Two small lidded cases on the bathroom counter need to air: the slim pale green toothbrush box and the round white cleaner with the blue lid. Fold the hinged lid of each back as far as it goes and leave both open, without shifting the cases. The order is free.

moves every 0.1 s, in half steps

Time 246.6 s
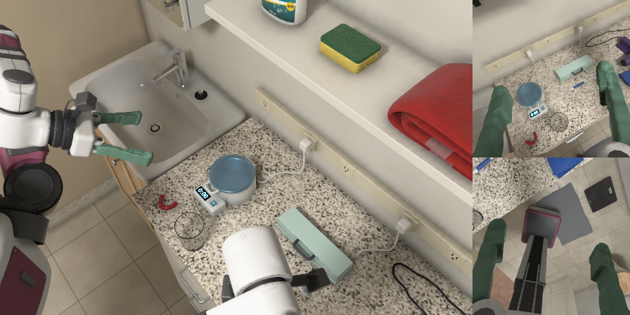C553 R498671296500600500490500400100e447635270 L448652374583550525534491406100e375627413

L500500500500500500460
L508506501498500504500
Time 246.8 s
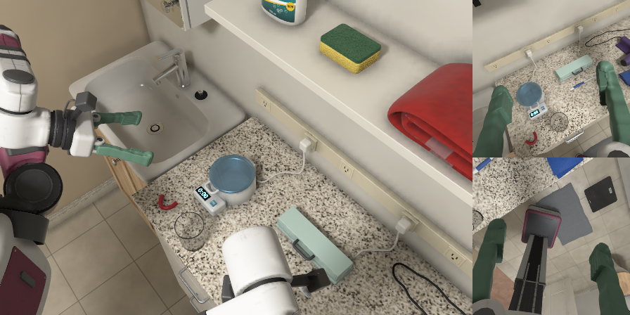C553 R498671296500600500490500400100e447635270 L448653374583550525534491406100e375627413

L521518501495500509500
L537532501490500516500
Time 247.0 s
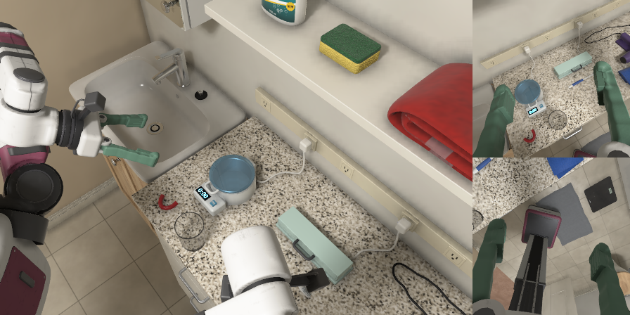C553 R498671296500600500490500400100e447635270 L451655374581554524534490407091e378627413

L551548503485500522500
L562560507481500525500
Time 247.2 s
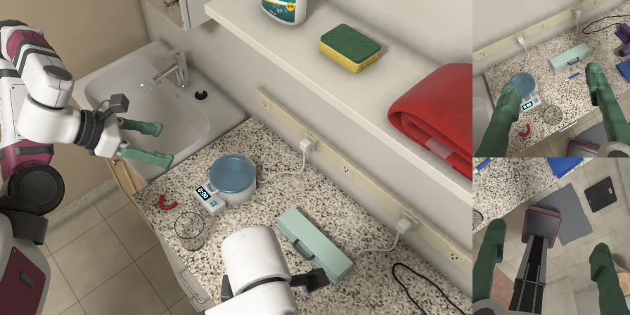C553 R498671296500600500490500400100e447635270 L457661375575563520535487407074e384627414

L567568511478502527500
L568574515474502525500
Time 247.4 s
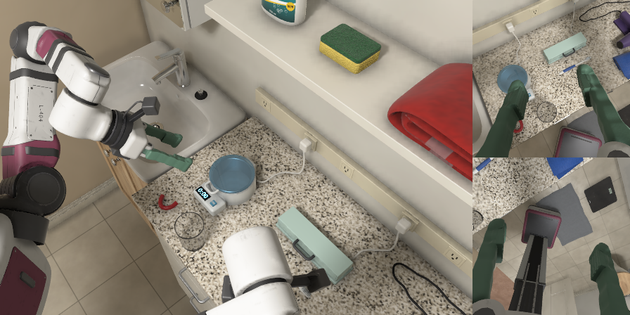C553 R498671296500600500490500400100e447635270 L465669376568572513536483408060e392630417

L568578518472502522500e579592542
L563582519472502520500e554582529
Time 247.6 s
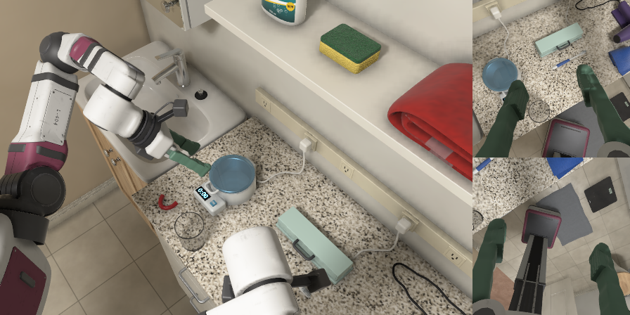C553 R498671296500600500490500400100e447635270 L472678378562579504537476410060e401640421

L559584523470502516500e522552515
L551582526467502513500e502530509
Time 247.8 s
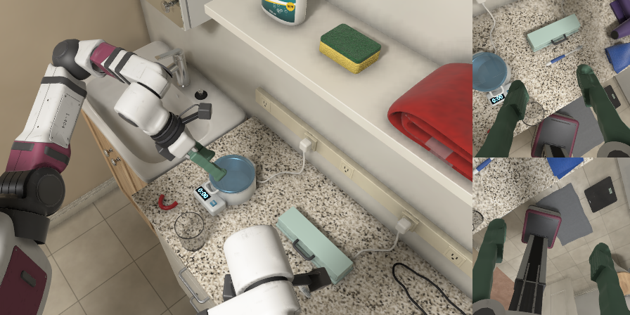C553 R498671297500600500490500400100e447635270 L479688381556583494538468414060e404646423

L548580528466500509500e508568517
L543582532465500504500
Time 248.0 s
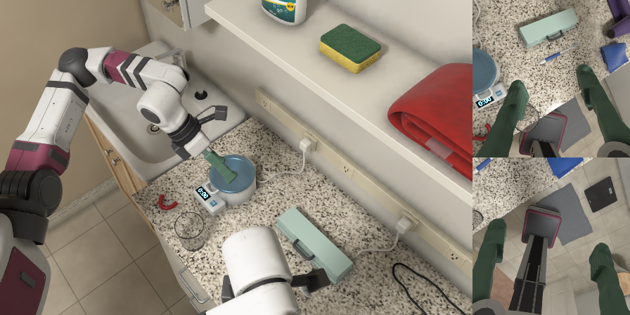C553 R498671296500600500490500400100e447635270 L483696384553583483540458418060e404653425

L537584537464500503500
L528582542464496500500
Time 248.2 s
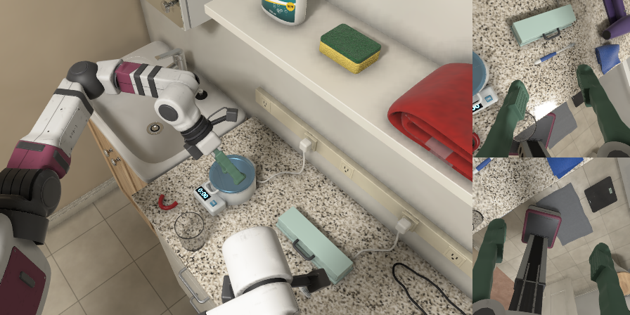C553 R498671297500600500490500400100e447635270 L487706389552580472540447425060e404664427

L518576542465492494500
L504568540467490490500
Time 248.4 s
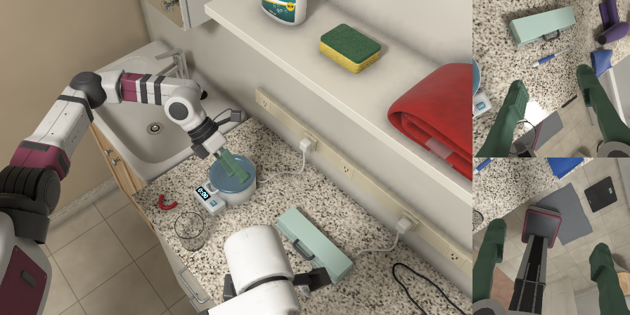C553 R498671297500600500490500400100e447635270 L489714393555575463541437434060e401672428

L494560541469486486500
L488552540472482484500
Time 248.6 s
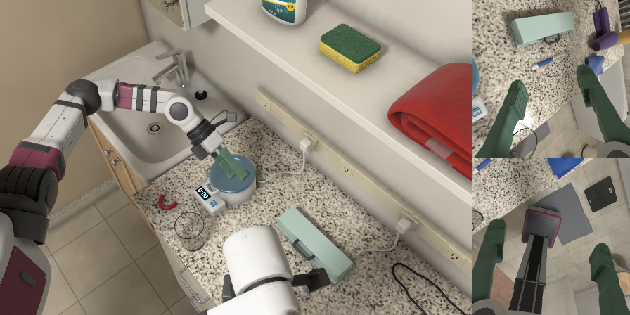C553 R498671297500600500490500400100e447635270 L488721398561567458541428445060e396678428

L484548541476478483500
L480542539480474485500
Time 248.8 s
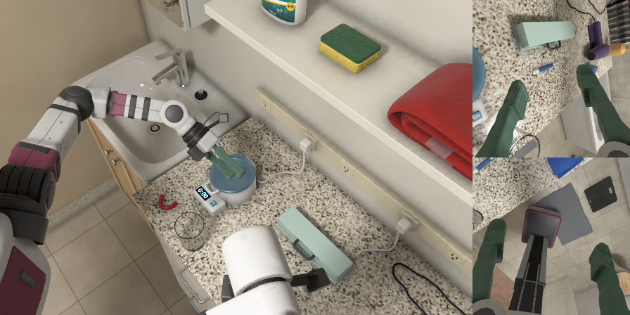C553 R498671297500600500490500400100e447635270 L486726403569559458541421455060e390683427

L474538535482472486500
L475530530484470487500
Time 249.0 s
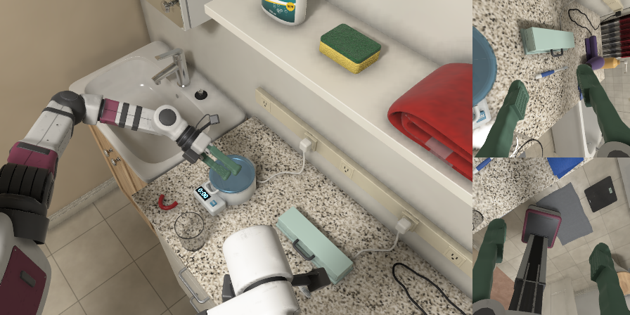C553 R498671297500600500490500400100e447635270 L483730407576553462541416465060e384686427

L477524529487468487500
L479522525488466491500
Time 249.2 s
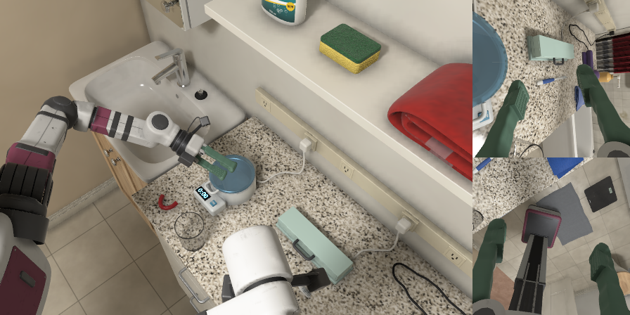C553 R498671297500600500490500400100e447635270 L480733410582548470541413475060e378689425

L478520520491464495500
L478518517493464498500
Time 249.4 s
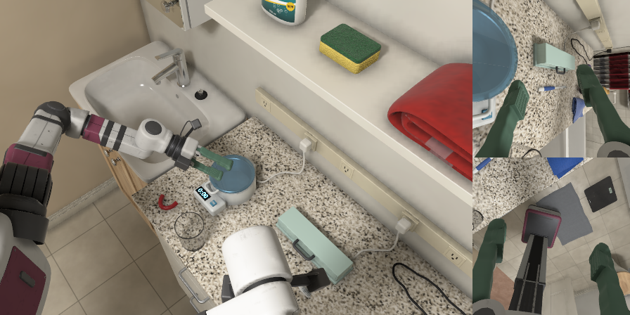C553 R498671297500600500490500400100e447635270 L478735412587546480543411484060e373692424

L480518516494464502500
L480512513494464502500
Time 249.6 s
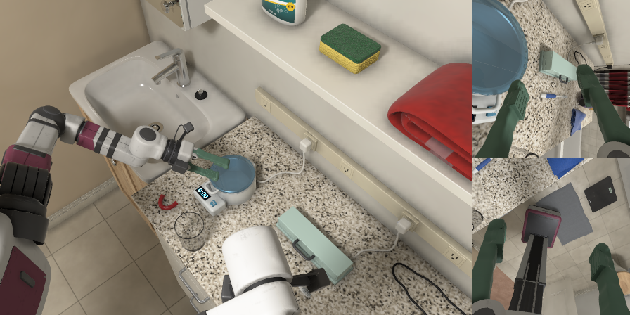C553 R498671296500600500490500400100e448635270 L476737414588546491545411492060e370694422

L479510512495464504500
L479508512495464504500
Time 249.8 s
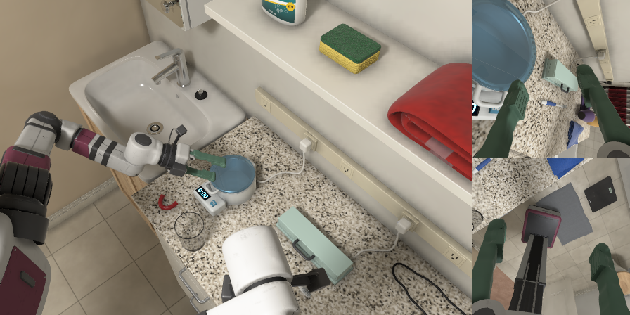C553 R498671297500600500490500400100e448635270 L473738415588547502547412500060e367696420

L479508509495464504500
L481506508497464505500
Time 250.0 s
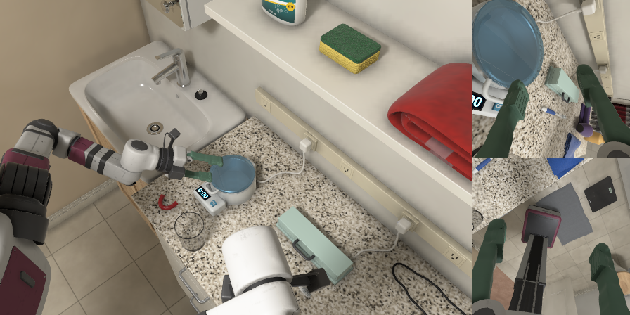C553 R498671297500600500490500400100e448635270 L471739416587548513548412509060e364701417

L484508505496464508500
L486512501496466511500
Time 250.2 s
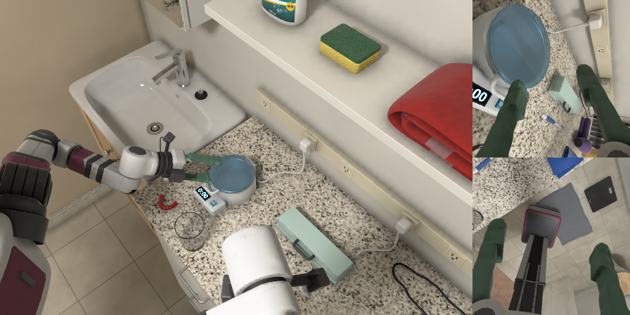C553 R498671297500600500490500400100e448635270 L469740416582551523549414517060e364706414

L485514497497466515500
L485514494498468517500
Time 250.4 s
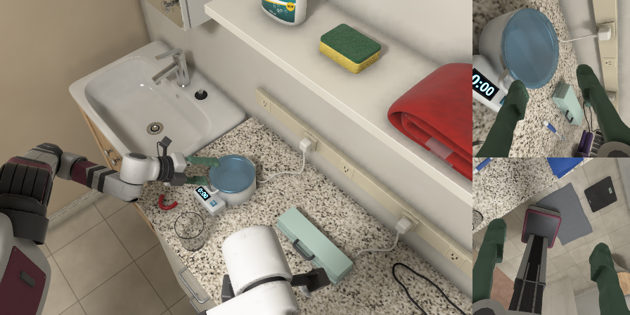C553 R498671297500600500490500400100e448635270 L467741416576556533551417524060e365714409

L487514493496468518500
L488514491496468518500
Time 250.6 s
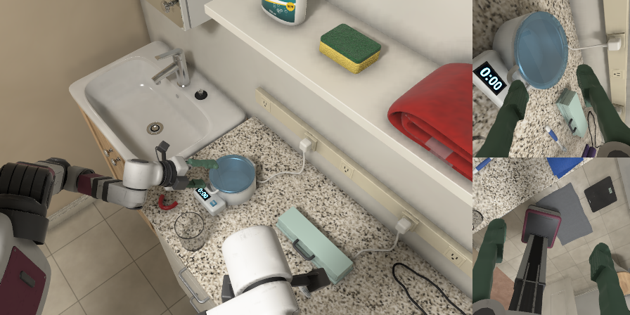C553 R498671297500600500490500400100e448635270 L466743415568562540553421531060e369721403

L491516492498468520500
L493516491498470520500
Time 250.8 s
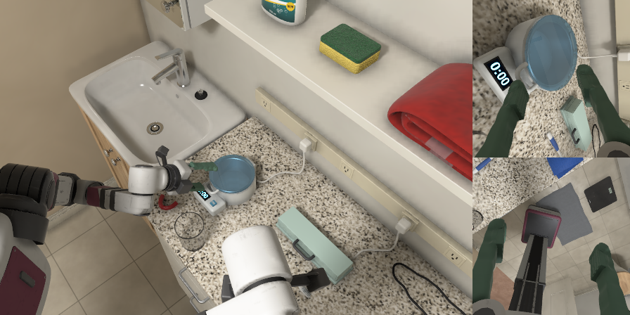C553 R498671297500600500490500400100e448635270 L465744414558567547555426538060e375728396

L494516489498474520500
L497514492498480517500
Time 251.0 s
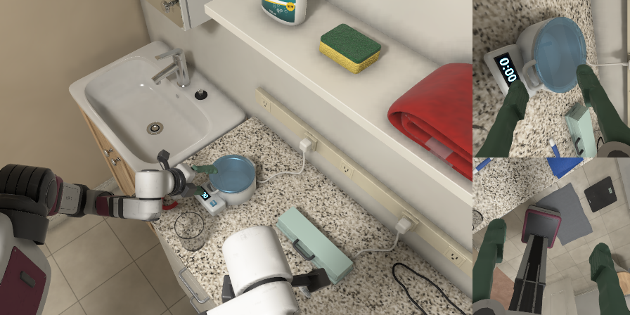C553 R498671296500600500490500400100e448635270 L465746412549571551556430544060e382733390

L498510494498486514500
L496506495499490508500
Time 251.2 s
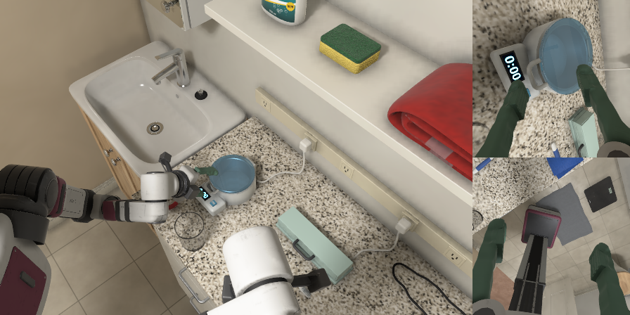C553 R498671296500600500490500400100e448635270 L464747412543573553557433547060e386735387

hold
hold
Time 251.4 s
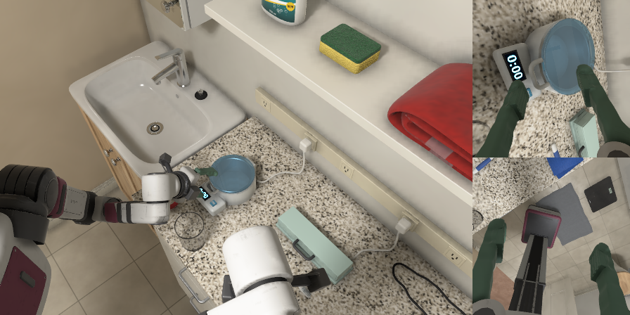C553 R498671296500600500490500400100e448635270 L464747411542574553557433548060e388735386

hold
L501514512
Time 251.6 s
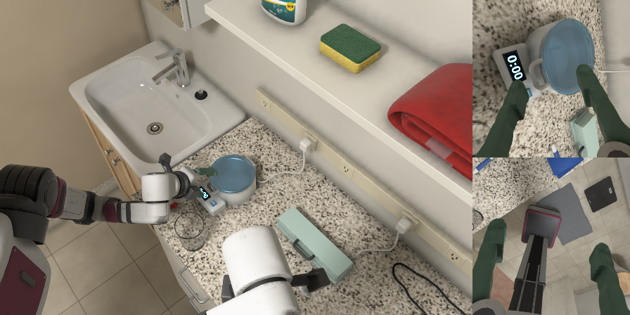C553 R498671296500600500490500400100e448635270 L464748412542574553557433548060e388735386

L503528523
L505532526
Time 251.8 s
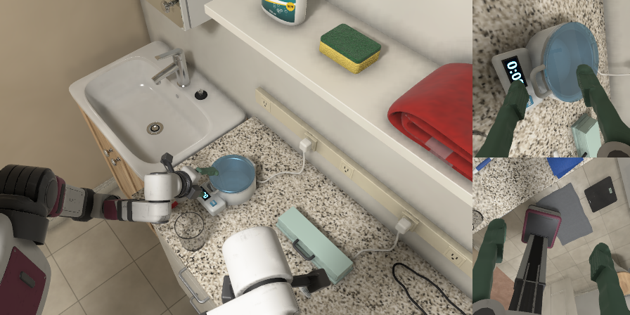C553 R498671296500600500490500400100e448635270 L465751415542574553557433548060e386735388

L507528522500502500500
L508522517
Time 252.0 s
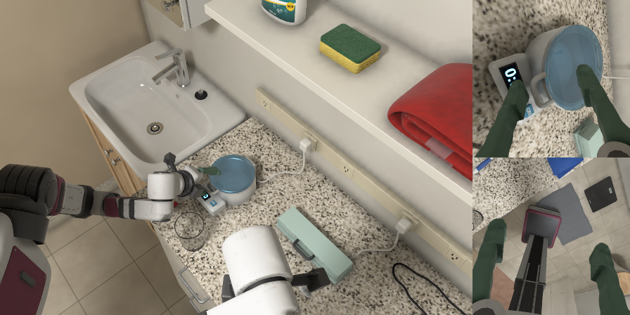C553 R498671297500600500490500400100e448635270 L466754417542574553557433547060e385734389

L506514511
L505498506
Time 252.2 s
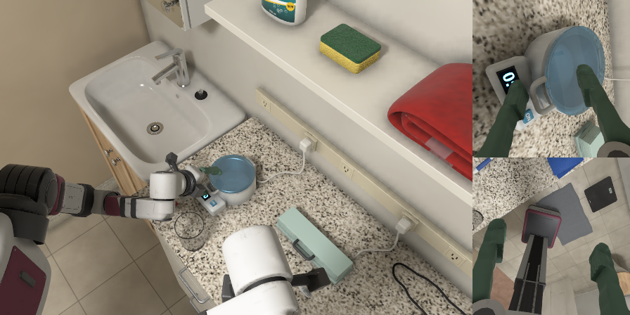C553 R498671297500600500490500400100e448635270 L466756418542574553557433547060e385733390

L505484503
L504474502498500501500
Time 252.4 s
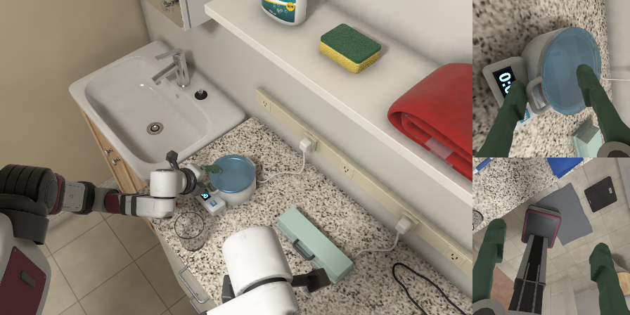C553 R498671296500600500490500400100e448635270 L467753418542574553557433548060e386732392

L504466502
L508454507500500503500
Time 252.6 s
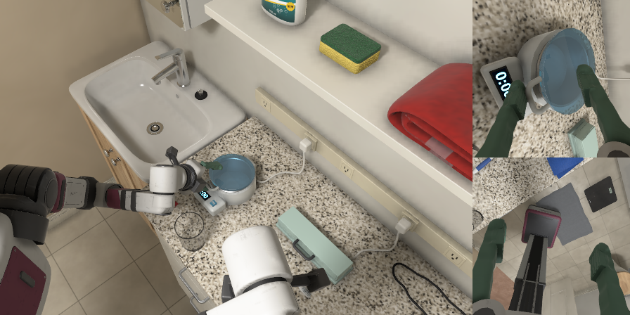C553 R498671297500600500490500400100e448635270 L467749419542574552558434548060e387731394

L513440510498500504500
L521432517497500505500
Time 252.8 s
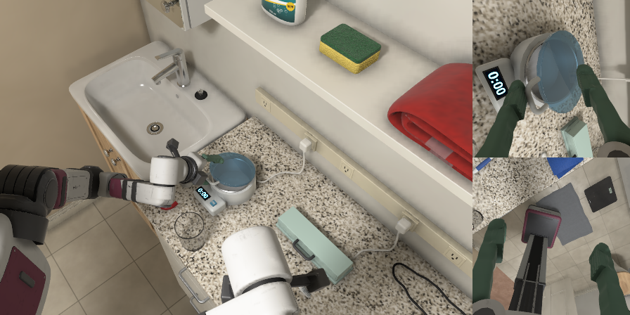C553 R498671296500600500490500400100e448635270 L469742420540576551559435549060e391727400

L527428522
L534430530497500502500
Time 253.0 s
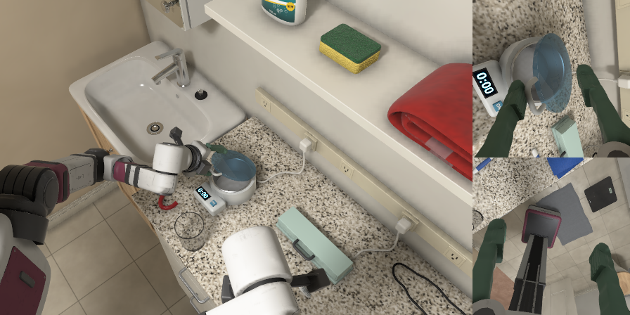C553 R498671296500600500490500400100e448635270 L472734423540577551560437549060e395719408

L539436533495500504500
L544442536497500505500
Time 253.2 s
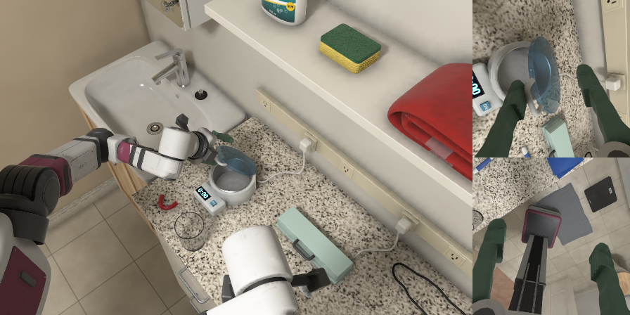C553 R498671297500600500490500400100e448635270 L477727427538578549561439550060e400709416

L549444540497500505500
L553452542497500502500
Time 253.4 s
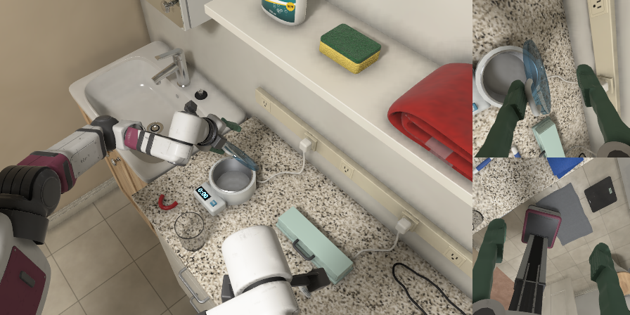C553 R498671297500600500490500400100e448635270 L482721431536580548562441551060e405701419

L556462545497500502500
L560472550498500504500
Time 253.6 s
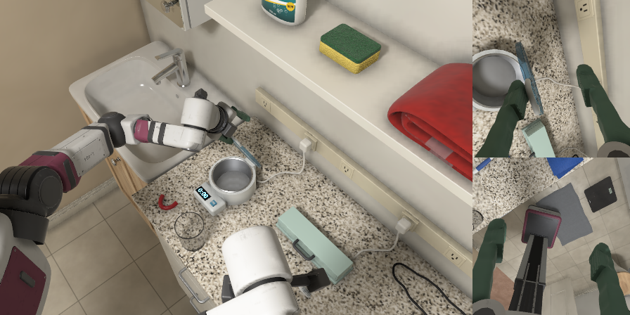C553 R498671296500600500490500400100e448635270 L489718437535581547563442552060e411698419

L560482550498500504500
L553492542
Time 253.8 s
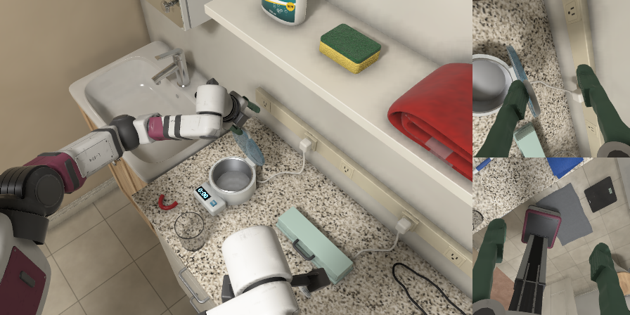C553 R498671297500600500490500400100e448635270 L495716442533582546564444553060e419698416

L544498534498502501500
L533502525
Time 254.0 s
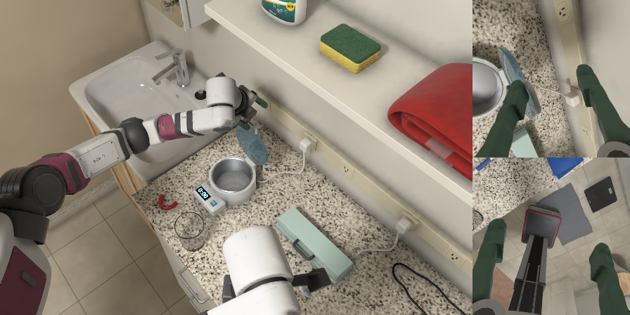C553 R498671297500600500490500400100e448635270 L500716446533583545564446554060e425697413

L522504518
L516504513503500500500
